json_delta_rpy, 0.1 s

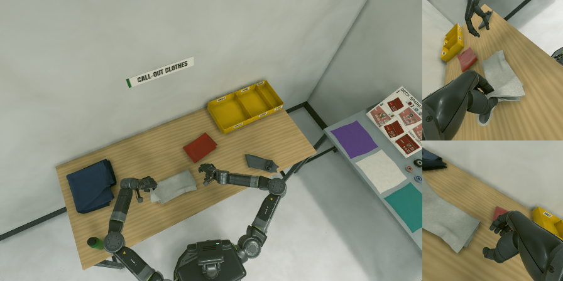R 536 -212 137, 9 23 -97, 99 8 11, 44, tips 15 17 124, 21 76 125, 4 76 126, -13 76 121, -27 78 109. L 581 122 145, -1 10 -100, -8 99 10, 2, tips 14 -41 122, 16 -58 125, 4 -58 124, -12 -54 122, -28 -55 109. Base. Camera 9 60 1736, 40 -24 -88, -44 -90 4

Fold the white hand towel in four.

{"left": {"grip": 0.00}}
